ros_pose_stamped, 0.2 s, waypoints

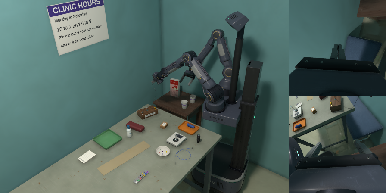R 419 -66 953, 22 72 -65, 89 -42 -16, 110. L 707 24 945, 70 -22 -68, -67 12 -73, 3. Base. Camera -372 1792 1994, 48 -72 -50, -85 -52 -7
right_pose: {position: {x: 0.4187, y: -0.0660, z: 0.9532}, orientation: {x: -0.785, y: -0.459, z: -0.307, w: 0.283}}
right_gripper: {position: 0.1100}
left_pose: {position: {x: 0.7071, y: 0.0241, z: 0.9447}, orientation: {x: -0.573, y: 0.715, z: -0.334, w: 0.222}}
left_gripper: {position: 0.0026}
base: {forward: 0.0000, left: 0.0000, turn_left: 0.000}

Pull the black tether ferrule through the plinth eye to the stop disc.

right_pose: {position: {x: 0.4187, y: -0.0661, z: 0.9532}, orientation: {x: -0.785, y: -0.459, z: -0.307, w: 0.282}}
left_pose: {position: {x: 0.6184, y: 0.0978, z: 0.9660}, orientation: {x: -0.437, y: 0.833, z: -0.219, w: 0.260}}
left_gripper: {position: 0.0000}
base: {forward: -0.0007, left: 0.0002, turn_left: -0.001}
